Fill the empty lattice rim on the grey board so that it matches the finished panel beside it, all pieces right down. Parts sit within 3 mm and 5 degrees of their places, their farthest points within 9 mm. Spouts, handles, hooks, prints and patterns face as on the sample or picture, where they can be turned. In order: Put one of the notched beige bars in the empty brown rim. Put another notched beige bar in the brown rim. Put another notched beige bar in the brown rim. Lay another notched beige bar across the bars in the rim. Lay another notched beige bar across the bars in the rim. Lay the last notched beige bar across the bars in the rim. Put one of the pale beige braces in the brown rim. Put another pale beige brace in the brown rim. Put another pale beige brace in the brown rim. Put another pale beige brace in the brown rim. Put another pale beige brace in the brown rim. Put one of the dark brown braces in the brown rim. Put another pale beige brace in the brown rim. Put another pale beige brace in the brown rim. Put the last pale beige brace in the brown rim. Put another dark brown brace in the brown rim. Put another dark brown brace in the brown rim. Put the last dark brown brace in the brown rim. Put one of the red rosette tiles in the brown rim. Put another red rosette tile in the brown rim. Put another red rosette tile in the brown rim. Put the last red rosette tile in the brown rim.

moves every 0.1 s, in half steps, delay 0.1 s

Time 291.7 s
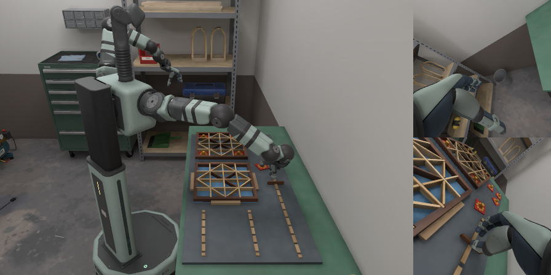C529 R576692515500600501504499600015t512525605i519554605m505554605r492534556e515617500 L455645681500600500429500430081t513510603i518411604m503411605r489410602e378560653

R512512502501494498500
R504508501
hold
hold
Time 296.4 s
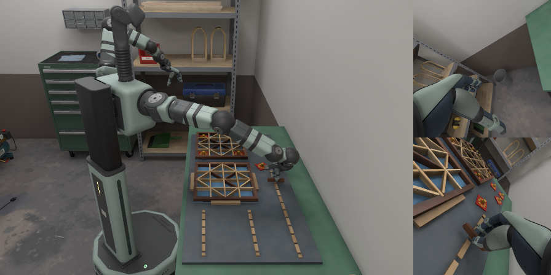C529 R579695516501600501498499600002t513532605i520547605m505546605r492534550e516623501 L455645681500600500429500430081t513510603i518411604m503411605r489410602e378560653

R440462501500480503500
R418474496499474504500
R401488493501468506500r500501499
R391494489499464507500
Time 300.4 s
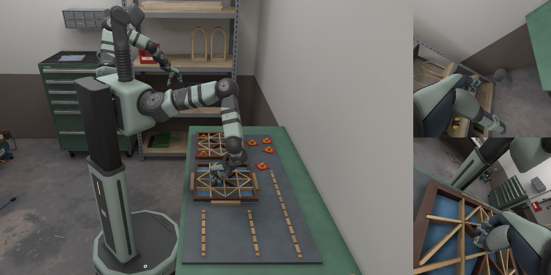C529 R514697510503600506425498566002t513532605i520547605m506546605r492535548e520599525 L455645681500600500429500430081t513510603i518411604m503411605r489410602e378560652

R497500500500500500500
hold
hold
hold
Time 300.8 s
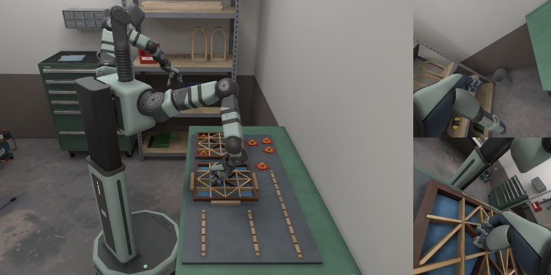C529 R514697510503600506425498566002t513532605i520547605m506546605r492535548e520599525 L455645681500600500429500430081t513510603i518411604m503411605r489410602e378560652

hold
R497506500t502514495i498493497m499494497
R497510500t503521492i498490496m499491496
R497514500500500497500t503522490m499490495
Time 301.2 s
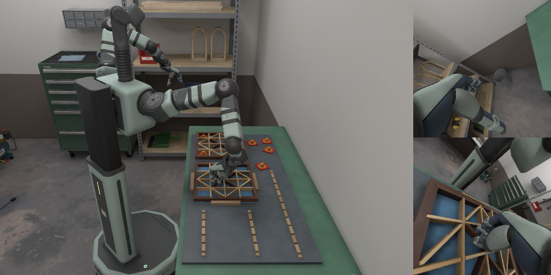C529 R514698510503600506425498566001t513532605i520547605m506546605r492535548e521599525 L455645681500600500429500430081t513510603i518411604m503411605r489410602e378560652

R497514500498500496500i498490496r500501499
R497510500
R498508499
R498508499
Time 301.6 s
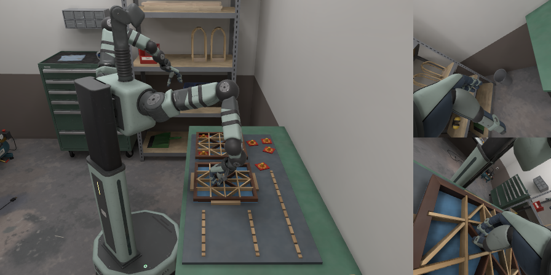C529 R514700510505600506425500566000t513533604i520546605m506546605r492536547e521601525 L455645681500600500429500430081t513510603i518411604m503411605r489410602e378560652

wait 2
R498506499t501511496i499495498m499495498
R498504499t500499500i500499500m500499500
Ri500501500m500501500
R498502499
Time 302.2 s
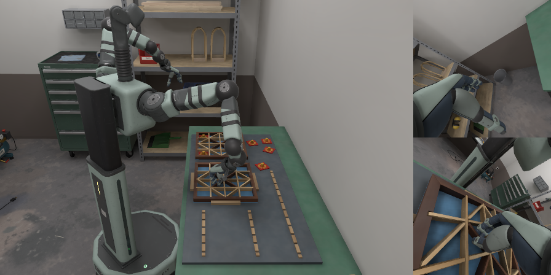C529 R514700510504600506425500566003t513531605i520547605m506546605r492536547e521601525 L455645681500600500429500430081t513510603i518411604m503411605r489410602e378560652

Rt500500499i500501500m500501500
R497496500t500499500i500501500m500501500
R497486500t500495500i500505500m500505500
R499472502t500494500i500506500m500507500r500499504
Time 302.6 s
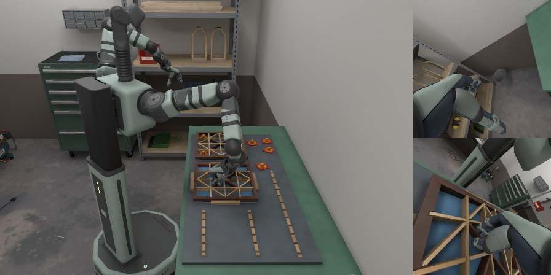C529 R514700510505600506425500566005t513530604i520549605m506548605r492536547e521601525 L455645681500600500429500430081t513510603i518411604m503411605r489410602e378560652

R501462506500502500500t500496500i500504500m500505500r500498505
R506458515500506500500t500499500i500501500m500501500r500498506
R526464541499518502500t500497500i500503500m500503500r500499504
R544474566499530502500t500495500i500505500m500505500r500499503
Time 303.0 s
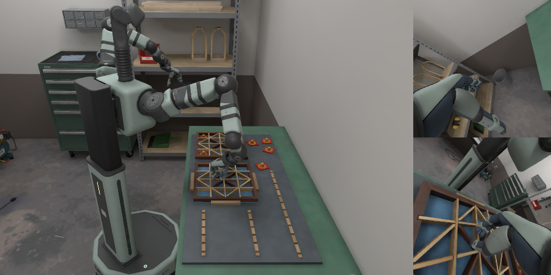C529 R516692512505600505428500569015t513525604i520553605m506553605r492534553e520596527 L455645681500600500429500430081t513510603i518411604m503411605r489410602e378560652

R554486579502536501500t500495500
R556494583502538501500r500500501
R558498585500538503500
R559498586500540503500
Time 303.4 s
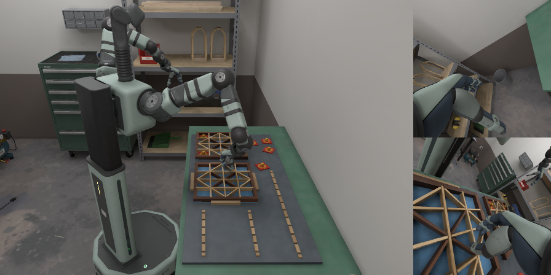C529 R529690532504600503451499587025t513521604i520558605m506558605r492534555e517589529 L455645681500600500429500430081t513510603i518411604m503411605r489410602e378560652

R558498587500540500500
R556498583500538500500
R558498585500538500500
R558498585502540501500
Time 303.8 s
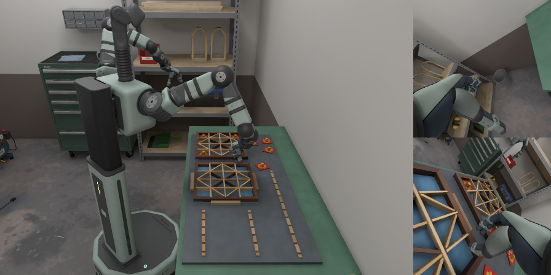C529 R540690548504600502474499597025t513520604i520558605m506558605r492534555e516588531 L455645681500600500429500430081t513510603i518411604m503411605r489410602e378560652

R558498585502540501500
R556498583499540502500
R557498586499540502500
R558498585500538500500
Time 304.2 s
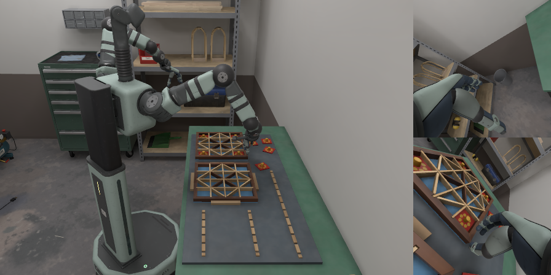C529 R553690566502600501504499600025t513520604i520558605m506558605r492534555e517588536 L455645681500600500429500430081t513510603i518411604m503411605r489410602e378560652

R556498583502538501500
R558496585502540501500
R558496585500540500500
R556498583500538500500
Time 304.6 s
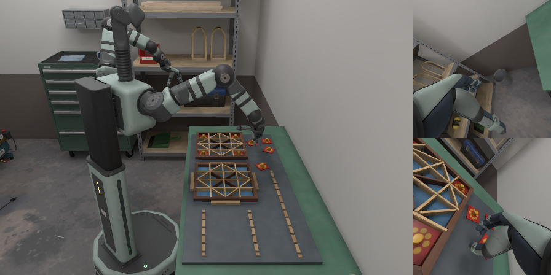C529 R566690585501600501532499595025t513520604i520558605m506558605r492534555e518590545 L455645681500600500429500430081t513510603i518411604m503411605r489410602e378560652

R558498585500538500500
R558498582500538500500
R554502579502538501500
R546508567502532501500
